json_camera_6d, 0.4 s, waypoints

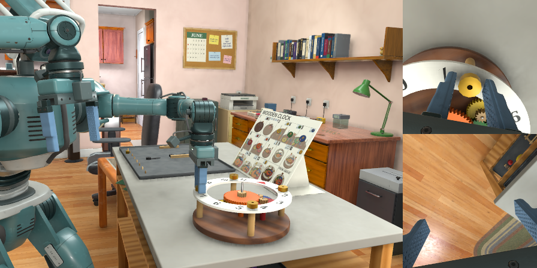R -253 12 703, 9 99 13, 36 -16 92, 110. L -3 146 978, -3 98 18, -22 -18 96, 35. Base. Camera 424, 3 -98 -17
{"right": {"position": [-0.253, 0.012, 0.703], "rotation": [-0.928, 0.034, 0.371, 0.361, -0.156, 0.919], "gripper": 0.110}, "left": {"position": [-0.003, 0.146, 0.978], "rotation": [-0.974, 0.012, -0.226, -0.225, -0.177, 0.958], "gripper": 0.035}, "base": [0.000, 0.000, 0.000]}

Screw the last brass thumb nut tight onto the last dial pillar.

{"right": {"position": [-0.252, 0.012, 0.703], "rotation": [-0.928, 0.034, 0.371, 0.361, -0.156, 0.919], "gripper": 0.110}, "left": {"position": [-0.004, 0.146, 0.977], "rotation": [-0.412, 0.147, -0.899, -0.911, -0.098, 0.401], "gripper": 0.035}, "base": [0.000, 0.000, 0.000]}
